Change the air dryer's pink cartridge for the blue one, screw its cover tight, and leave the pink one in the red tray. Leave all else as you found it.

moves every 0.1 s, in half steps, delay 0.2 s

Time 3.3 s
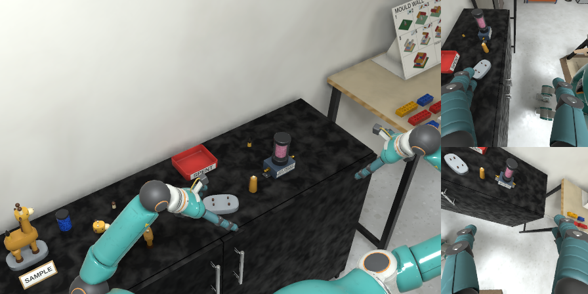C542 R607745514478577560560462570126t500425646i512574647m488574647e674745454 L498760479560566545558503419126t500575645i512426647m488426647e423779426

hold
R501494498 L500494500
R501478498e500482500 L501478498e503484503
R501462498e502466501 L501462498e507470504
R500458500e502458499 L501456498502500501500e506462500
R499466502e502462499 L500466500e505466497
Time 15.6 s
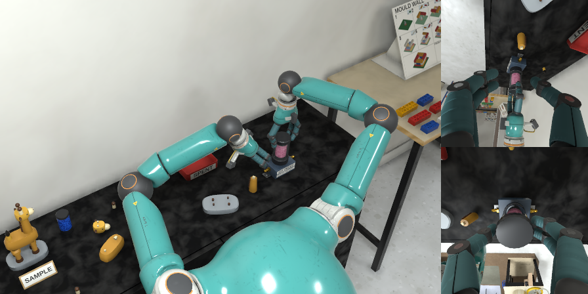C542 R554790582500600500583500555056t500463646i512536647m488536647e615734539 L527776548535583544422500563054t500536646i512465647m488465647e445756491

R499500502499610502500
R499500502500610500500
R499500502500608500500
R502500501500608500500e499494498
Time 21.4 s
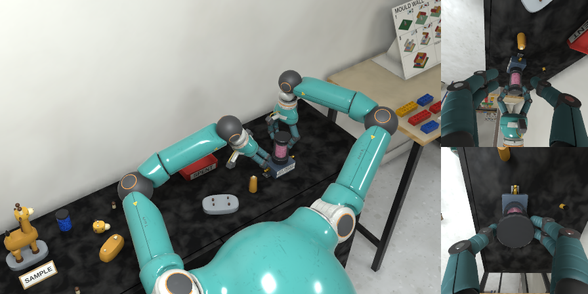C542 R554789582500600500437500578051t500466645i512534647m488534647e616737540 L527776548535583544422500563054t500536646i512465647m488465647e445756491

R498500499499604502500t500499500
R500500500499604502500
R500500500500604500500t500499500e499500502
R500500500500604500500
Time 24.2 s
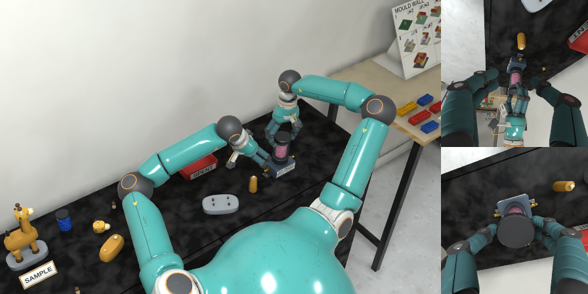C542 R554789582500600500408500462056t500463645i512536647m488536647e609722533 L527776548535583544422500563054t500536646i512465647m488465647e445756491

R500500500500498500500t500505500i500495500m500495500
R500500500500496500500i500495500m500495500
Rt500501500i500499500m500499500
R502500501500490500500t500510498i500492498m500493498
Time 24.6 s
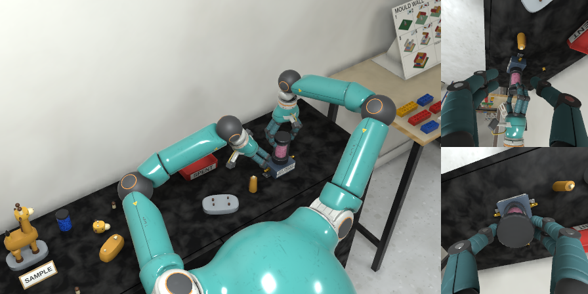C542 R554789582500600500408500461051t500466645i512534647m488533647e609722533 L527776548535583544422500563054t500536646i512465647m488465647e445756491

R502500501500454500500t500520494i500484496m500485496
R500500500500418500500t500526492i500479495m500479495
R500500500501400498500i500479495
R500498500501398498500t500526492i500478495m500479495
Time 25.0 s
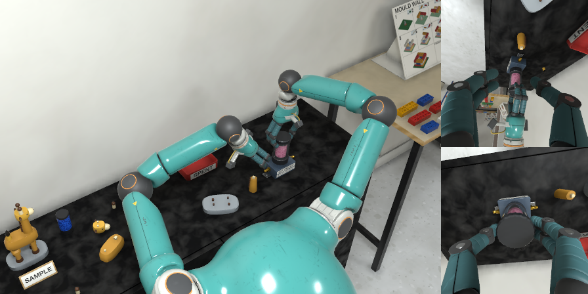C542 R554789583500600500420500440047t500468645i512533646m488532646e610723534 L527776548535583544422500563054t500536646i512465647m488465647e445756491

R500498500501396498500
R500498500500396500500
R500498500500396500500
R500498500501396498500
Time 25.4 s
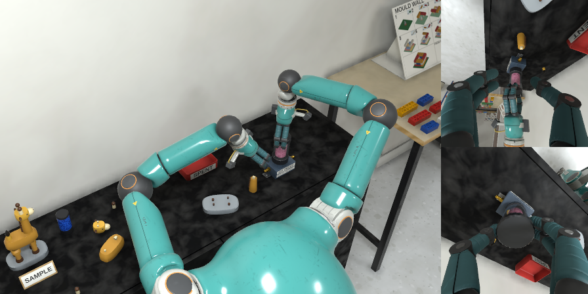C542 R554789583500600500484500401047t500468645i512532646m488532646e612728537 L527776548535583544422500563054t500536646i512465647m488465647e445756491

R500498500502396499500
R500498500502396501500
R500498500500396500500
R500498500500396500500
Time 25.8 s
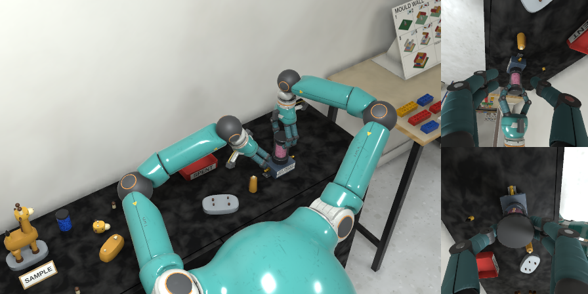C542 R554789583500600500557500418047t500468645i512532647m488532646e613731538 L527776548535583544422500563054t500536646i512465647m488465647e445756491

R500498500502396501500
R500498500502396501500
R500498500500396500500
R502498501500396500500
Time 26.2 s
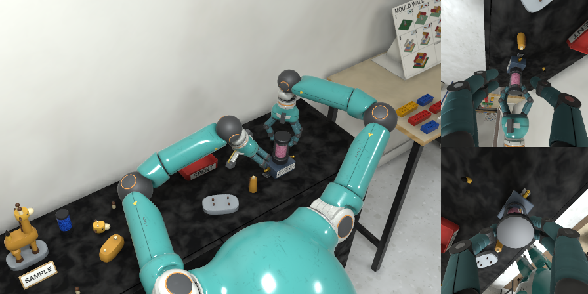C542 R553789582500600500598500481047t500468645i512532647m488532646e614733539 L527776548535583544422500563054t500536646i512465647m488465647e445756491

R502498501500396500500
R500498500502396501500
R500498500500396500500
R502498501500396500500
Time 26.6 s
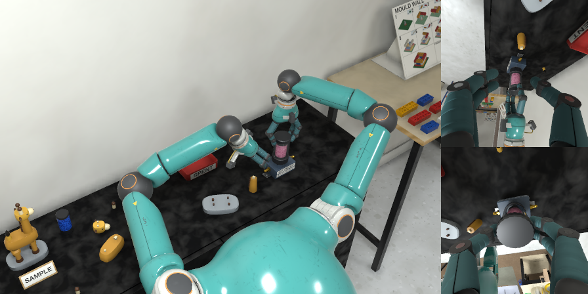C542 R554789582500600500583500555046t500468645i512532647m488531646e615734540 L527776548535583544422500563054t500536646i512465647m488465647e445756491

R502498501500398500500
R502498501500396500500
R502498501500396500500
R502498501500396500500
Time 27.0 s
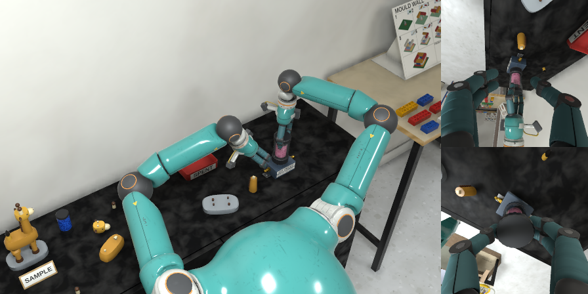C542 R554789582500600500522500598046t500468645i512532647m488531646e615735540 L527776548535583544422500563054t500536646i512465647m488465647e445756491

R502498501500396500500e503512505
R502498501500404500500
R502498501500440500500
R500498500500478500500
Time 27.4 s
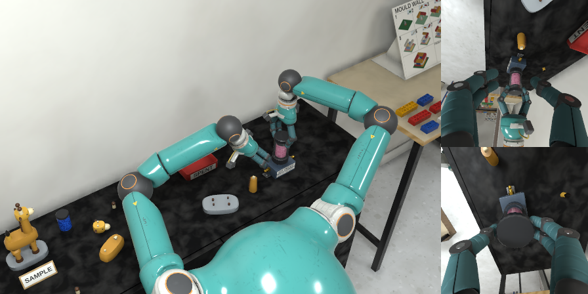C542 R554789582500600500447500585046t500468645i512532647m488531646e616737541 L527776548535583544422500563054t500536646i512465647m488465647e445756491

hold
hold
hold
hold
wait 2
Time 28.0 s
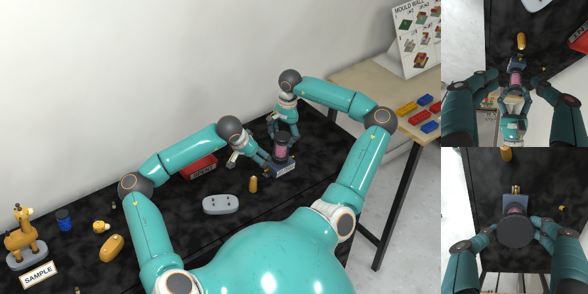C542 R554789582500600500433500574047t500468645i512532647m488532646e616737541 L527776548535583544422500563054t500536646i512465647m488465647e445756491

hold
Rt500514497i500489498m500490498
R502498501500502500500t500501500i500499500m500499500
Rt500499500i500501500m500501500
R500498500500510500500t500497500i500502500m500502500
R501498498500546500500i500502500m500503500
R501498498500582500500t500498500i500502500m500502500
R498500499500600500500
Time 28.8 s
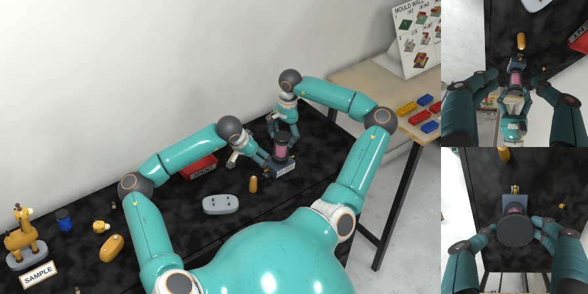C542 R554788582500600500439500579052t500465645i512535647m488534647e616737541 L527776548535583544422500563054t500536646i512465647m488465647e445756491

R498502499500604500500
R498500499500602500500
R500500500500602500500
R500500500499604502500
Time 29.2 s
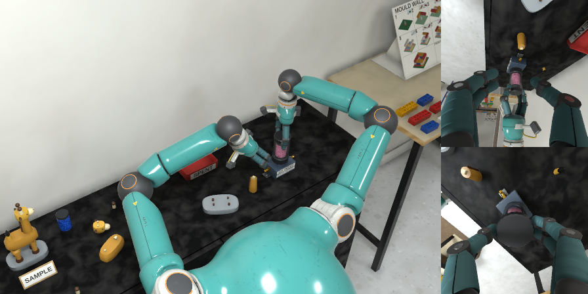C542 R554788582500600500508500600055t500464645i512536647m488535647e616736540 L527776548535583544422500563054t500536646i512465647m488465647e445756491

R498500501499604502500t500499500
R498500501500602500500
R499500502500604500500
R500500500500604500500e500500500
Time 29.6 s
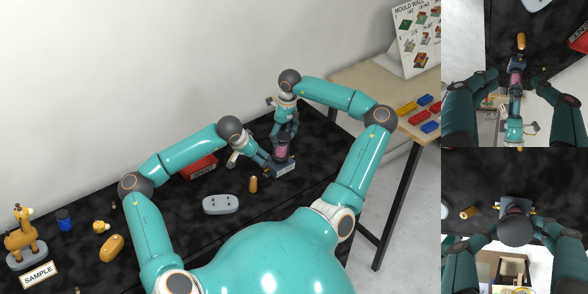C542 R554788582500600500575500566055t500463645i512536647m488536647e615735540 L527776548535583544422500563054t500536646i512465647m488465647e445756491

R500500500500604500500
R501500502500604500500
R499500502499602502500
R500500500499602502500
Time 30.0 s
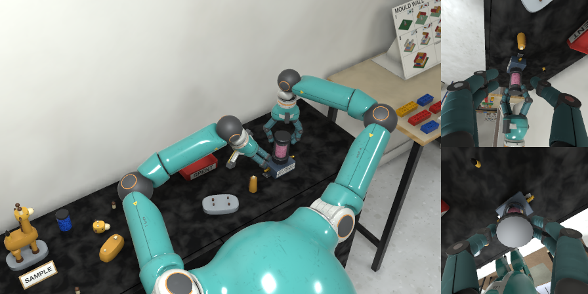C542 R554788582500600500600500495056t500463645i512536647m488536647e615734540 L527776548535583544422500563054t500536646i512465647m488465647e445756491

R500500500500602500500
R502500501500604500500
R500500500500604500500
R500500500500602500500
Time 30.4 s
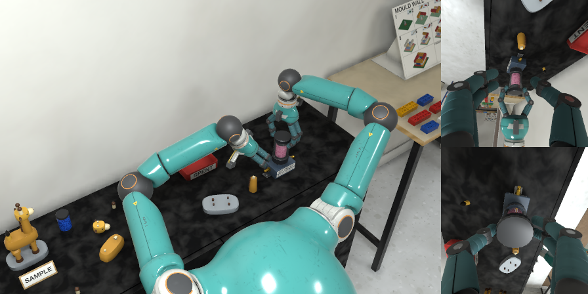C542 R554788583500600500569500427056t500463645i512536647m488536647e614732539 L527776548535583544422500563054t500536646i512465647m488465647e445756491

R502500501500602500500
R502500501500604500500e497492495
R500500500499604502500
R500500500499604502500
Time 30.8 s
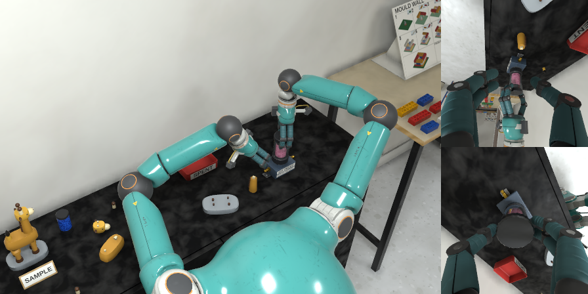C542 R554788583500600500498500400056t500463645i512536647m488536647e613729537 L527776548535583544422500563054t500536646i512465647m488465647e445756491

R502500501500602500500
R502500499500602500500
R501498498500596500500
R500500500500560500500
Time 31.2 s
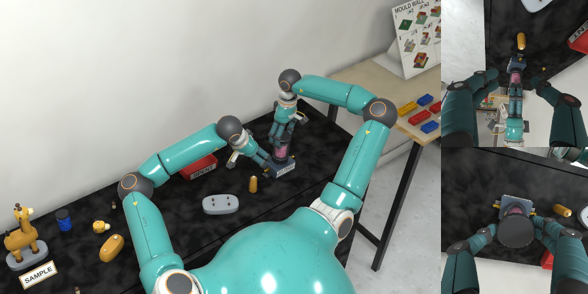C542 R554789583500600500429500429056t500463645i512536647m488536647e612726536 L527776548535583544422500563054t500536646i512465647m488465647e445756491

R500500500500522500500
hold
hold
hold
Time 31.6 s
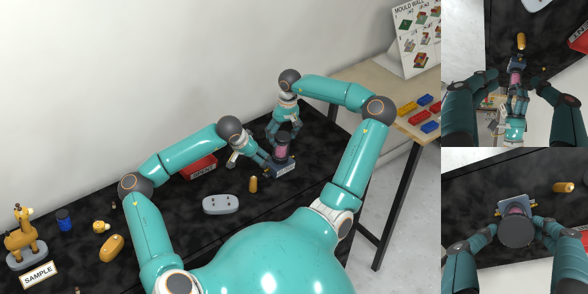C542 R554788582500600500408500460056t500463645i512536647m488536647e610723534 L527776548535583544422500563054t500536646i512465647m488465647e445756491

hold
hold
R500502500
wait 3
Rt500505500i500494499m500495500
R500500500500498500500
R500500500500496500500t500505500i500495500m500495500
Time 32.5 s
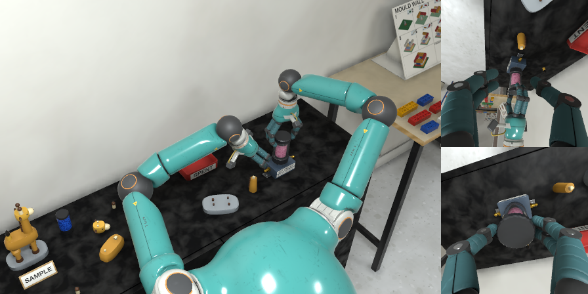C542 R554789582500600500409500459056t500463645i512536647m488536647e610723534 L527776548535583544422500563054t500536646i512465647m488465647e445756491

R499500502500490500500t500501500i500499500m500499500
R499500502500456500500t500510498i500492499m500492499
R500498500500418500500t500520494i500484496m500485496
R500498500500400500500t500527491i500479494m500479494
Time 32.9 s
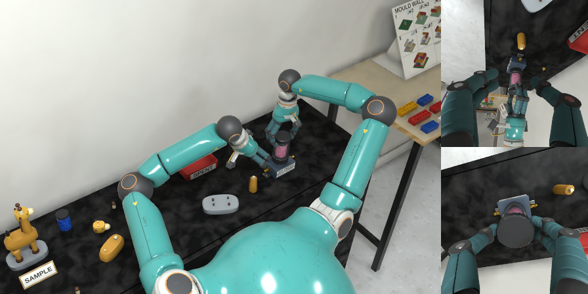C542 R554789582500600500412500452050t500466646i512533647m488533647e610723534 L527776548535583544422500563054t500536646i512465647m488465647e445756491

R500498500501398498500t500525492m500480495
R500496500501396498500t500526492i500479495m500479495
R500496500500396500500
R500496500500398500500
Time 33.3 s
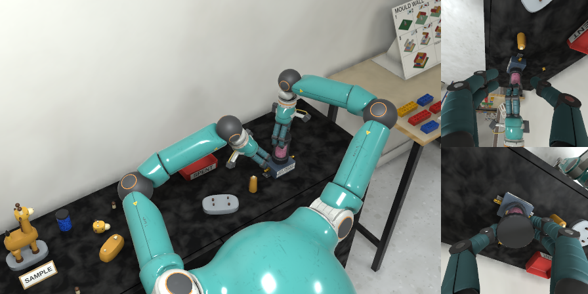C542 R554789583500600500466500406046t500468645i512532646m488532646e612728536 L527776548535583544422500563054t500536646i512465647m488465647e445756491

R500496500502398501500
R500496500502396499500
R500496500502396499500
R500496500500396500500
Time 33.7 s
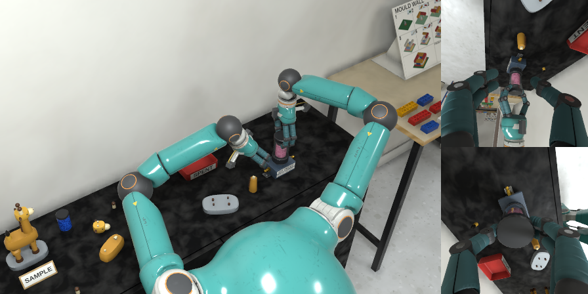C542 R554789583500600500541500409046t500468645i512532646m488532646e614731538 L527776548535583544422500563054t500536646i512465647m488465647e445756491

R501494498500396500500
R501494498502396501500
R501494498502398501500
R501494498500398500500
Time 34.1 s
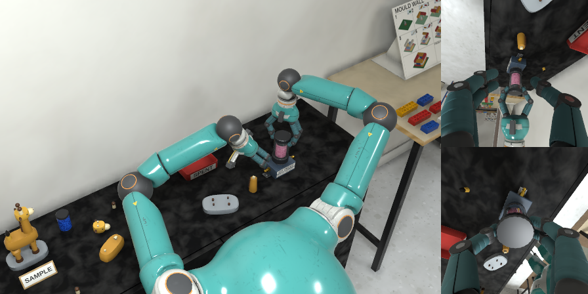C542 R554788582500600500593500464046t500468645i512531646m488531646e614732539 L527776548535583544422500563054t500536646i512465647m488465647e445756491

R501494498500396500500
R501494498502396501500
R501494498502396501500
R501494498500396500500
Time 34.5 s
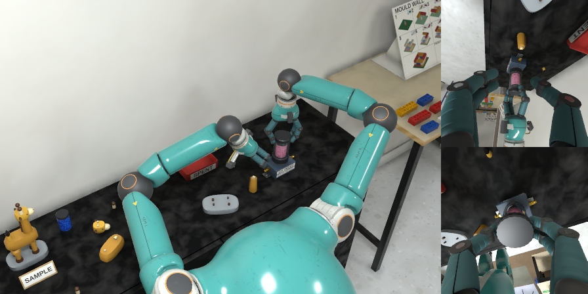C542 R554788582500600500592500538046t500468645i512531647m488531646e615734539 L527776548535583544422500563054t500536646i512465647m488465647e445756491

R502492499500398500500
R502492499500396500500
R502492499500396500500
R502492501500398500500
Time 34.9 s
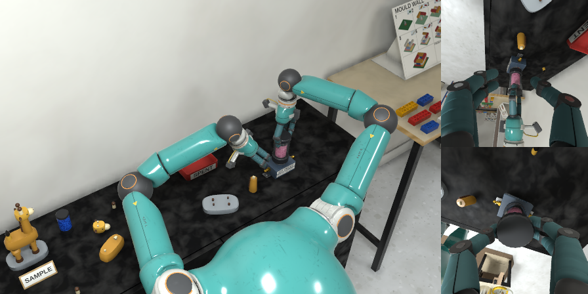C542 R554788582500600500540500592046t500468645i512531647m488531647e615735540 L527776548535583544422500563054t500536646i512465647m488465647e445756491

R502492501500396500500
R502492501500396500500
R502492501500404500500
R502492501502440501500
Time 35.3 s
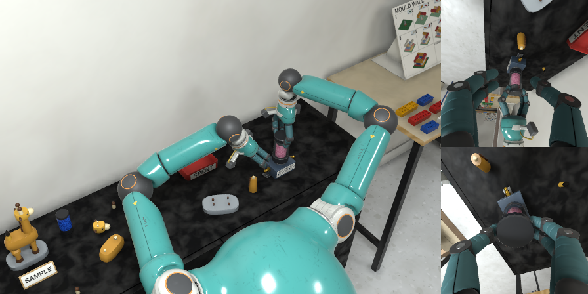C542 R554788582500600500464500593046t500468645i512532647m488532647e616736540 L527776548535583544422500563054t500536646i512465647m488465647e445756491

R501498498500478500500
hold
hold
R500494500e499504504 Lt500499500i500501500m500501500
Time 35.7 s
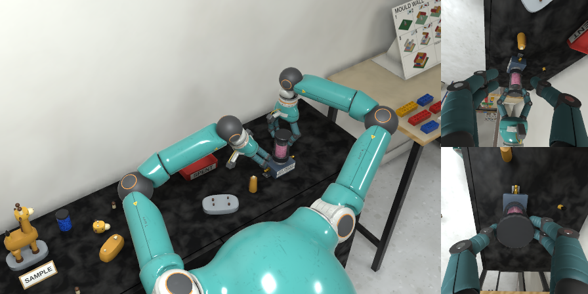C542 R554787582500600500433500575046t500468645i512532647m488532647e616736540 L527776548535583544422500563054t500536646i512465647m488465647e445756491

R500482500
R500460500
R498438499 L501502502
R498422499 L513504520
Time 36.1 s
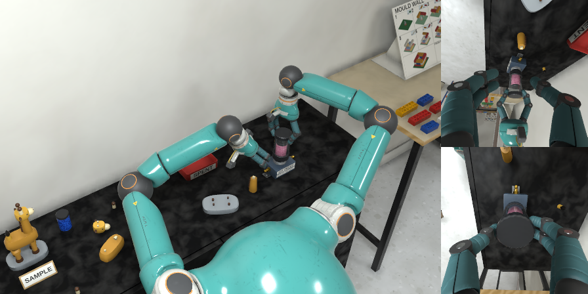C542 R554784582500600500434500575046t500468645i512532647m488532647e616737541 L527776548535583544422500563053t500536646i512466647m488466647e445756491

R501416502 L529510541
R507420512504504499500 L542516561
R511430521508510500500 L550518575
R520456534512518503500 L553520580
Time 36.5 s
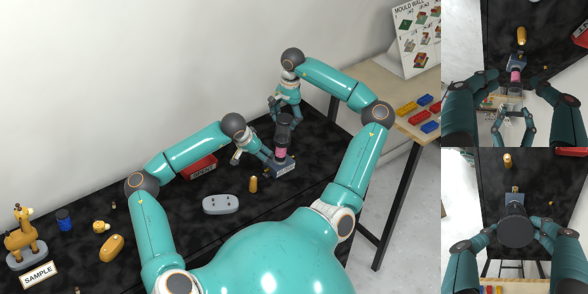C542 R554768582500600500434500575046t500468645i512532647m488532647e612731539 L531778554535583544422500563053t500535646i512466647m488466647e449756492

R529484547517524505500 L553522580
R533500556519526505500 L552526576
R531502556519526505500 L548532569
R529500553519526505500 L536540551
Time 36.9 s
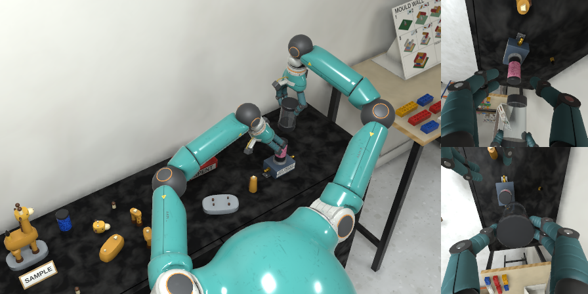C542 R559760591498599511445490583046t500468645i512532647m488532647e611729538 L542783571535583543422500563053t500535646i512466647m488466647e467756496

R530498551519526505500 L526544536
R526500544518522503500 L520540526
R520500534514516502500 L516534519
R509498519508508502500 L511522513
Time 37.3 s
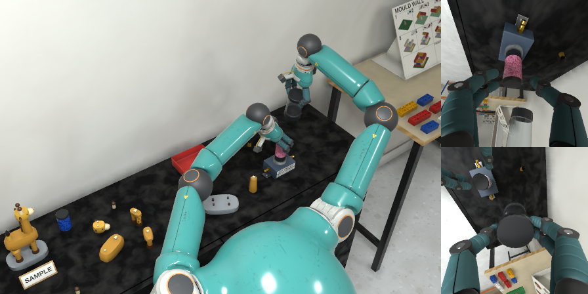C542 R565760603497597525463476590046t500468645i512532647m488532647e614731538 L550792581535583543422500563053t500535646i512466647m488466647e485758496

L506514508501500498500
R500500500 L503508505
L501504502
hold
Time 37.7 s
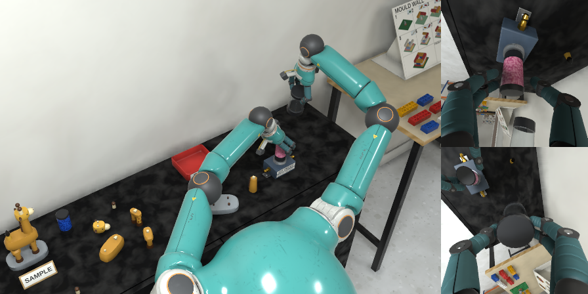C542 R567760606498596529468472590046t500468645i512532647m488532647e615732538 L552796583536583544422500563053t500535646i512466647m488466647e491760496

hold
hold
L502502501t500494500i500505500m500505500
L504506499
Lt500494500i500505500m500505500
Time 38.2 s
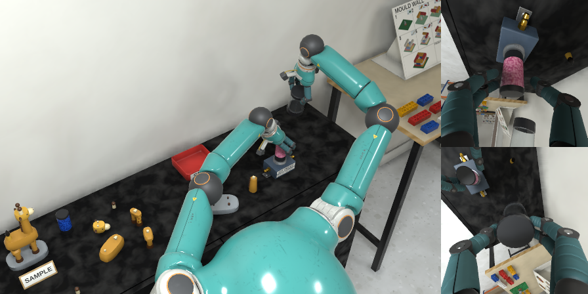C542 R567760606498596529468472590046t500468645i512532647m488532647e615733538 L552796584536583544422500563052t500535646i512466647m488466647e492760496

Lt500494500i500505500m500505500
Lt500494500i500505500m500505500
Lt500494500i500505500m500505500
Lt500494500i500505500m500505500
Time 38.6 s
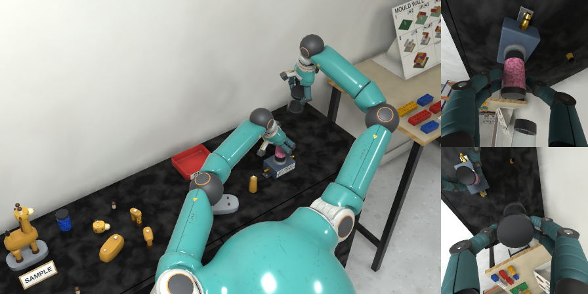C542 R567760606498596529468472590046t500468645i512532647m488532647e615733538 L552797583536583544422500563038t500527646i512472647m488472647e492761496

Lt500499499i500501500m500505500
Lt500496498i500503499m500502499
L500498500t500491497i500506498m500505498
L500492500t500487496i500509498m500507498
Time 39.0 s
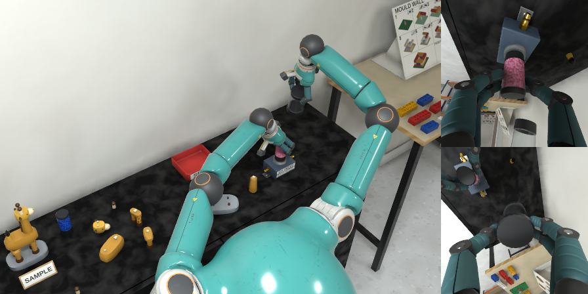C542 R567760606498596529468472590046t500468645i512532647m488532647e615733538 L552797583536583544422500563033t500525646i512474647m488476647e492761496

L500482500i500509498m500508498
L500462500
L494446498500498500500
L466446497500490500500
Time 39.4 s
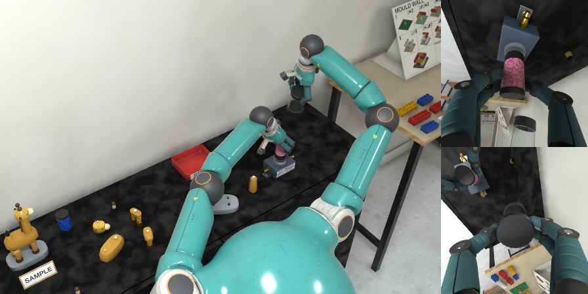C542 R567760606498596529468472590046t500468645i512532647m488532647e615733538 L552794583536583544422500563031t500523645i512475647m488476646e493760495

L435454497500482500500
L410474497500476500500
L400492494500474500500
L396500495500472500500
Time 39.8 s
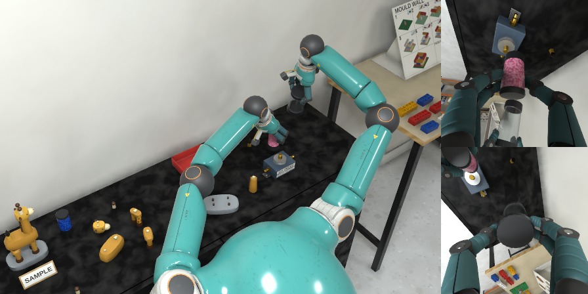C542 R567760606498596529468472590046t500468645i512532647m488532647e615733538 L543784583531582547417500555031t500523645i512475647m488476646e486754496

L396500495500472500500
L396500495499472502500
L396500495498472499500
L396500495498472499500
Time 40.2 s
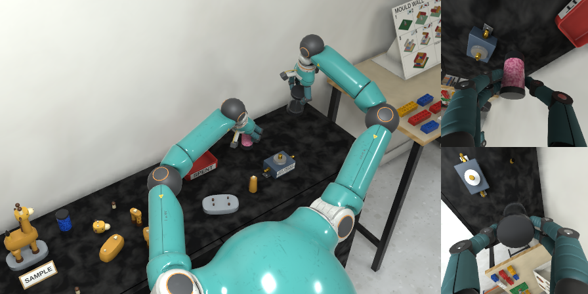C542 R567760606498596529468472590046t500468645i512532647m488532647e615733538 L520783582521582553407500537031t500523645i512475647m488476646e464755496

L396502495500472500500
L400506496499474502500
L408516496499476502500
L430540498500480500500
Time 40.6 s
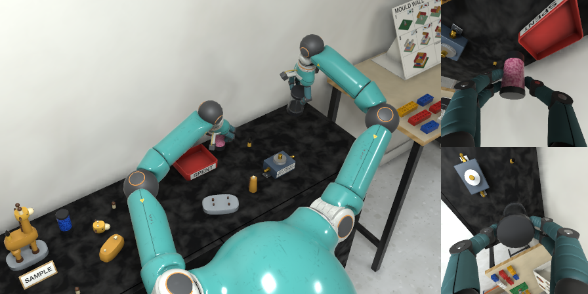C542 R567760606498596529468472590046t500468645i512532647m488532647e615733538 L497784581509582556401500517031t500523645i512475647m488476646e449756492

L455562498500488500500
L480562499500494500500
L494546500
L500526500
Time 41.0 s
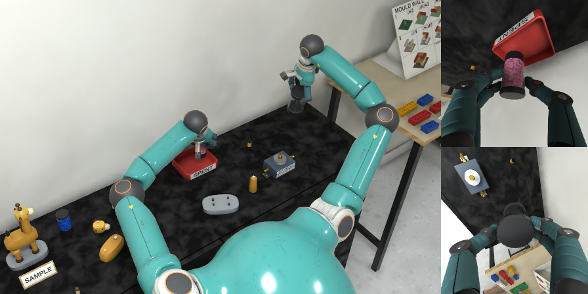C542 R567760606498596529468472590046t500468645i512532647m488532647e615733538 L483794580502582557400500504031t500523645i512475647m488476646e439760489

L502510501
hold
hold
hold
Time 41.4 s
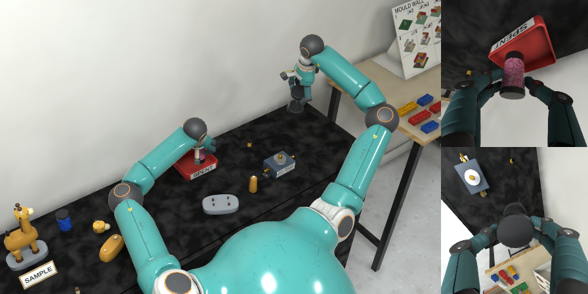C542 R567760606498596529468472590046t500468645i512532647m488532647e615733538 L483798581502582557400500504031t500523645i512475647m488476646e438764488

L484498506496500499500
L468502512493500496500
L472522511493500496500
L486544507
L495548503
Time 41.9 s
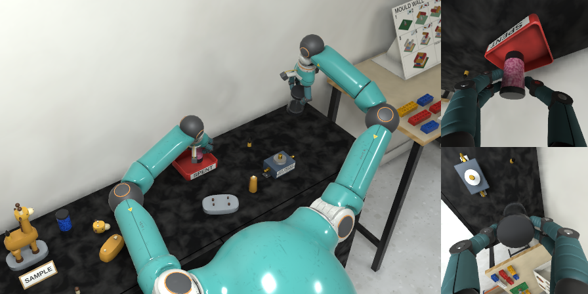C542 R567760606498596529468472590046t500468645i512532647m488532647e615733538 L480799582503584555400501504031t500523645i512475647m488476646e438764488

L498538499
L501524498
L500512500
L500506500
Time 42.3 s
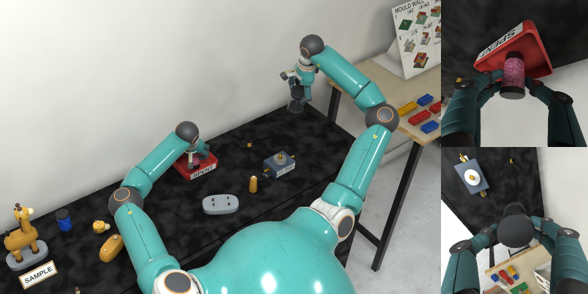C542 R567760606498596529468472590046t500468645i512532647m488532647e615733538 L478808583504585553400502504031t500523645i512475647m488476646e438769488

L500504500
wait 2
Lt500495499i500505499m500504499
L500502500t500500501i500501500m500501500
Lt500502500i500498500m500498500
L500500500t500502500i500497500m500497500
L500490500t500503499i500496500m500496500
L500474500t500509500i500493500m500492500
